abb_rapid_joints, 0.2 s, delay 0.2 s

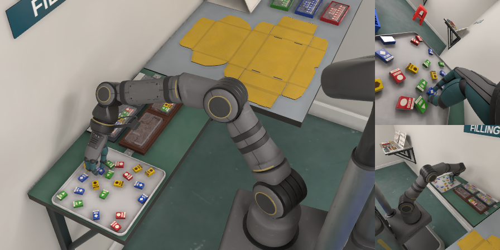R joints 29 38 28 77 22 66 -93, 542 22 817, 0 0 -100, 22 97 0, 5, tips 13 26 104, 13 51 106, 6 36 59. Torso joints 374. Base. Camera 72 717 1829, 21 -66 -72, -95 -31 1
MoveAbsJ [29.0,37.5,27.8,77.3,22.2,65.9,-92.7], vmax, fine, tool0;
g_MoveTo 4.8;
Set_thumb [12.6,26.1,104.4];
Set_index [13.0,50.6,105.5];
Set_middle [5.6,36.4,58.9];
Set_torso [373.7];
Set_base [0.0,0.0,0.0];

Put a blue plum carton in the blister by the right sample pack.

MoveAbsJ [30.8,32.3,26.8,79.7,24.1,65.2,-87.0], vmax, fine, tool0;
g_MoveTo 0.0;
Set_thumb [13.3,32.7,102.8];
Set_index [13.9,44.1,103.6];
Set_middle [5.6,36.9,56.3];
Set_base [0.0,-0.1,0.0];
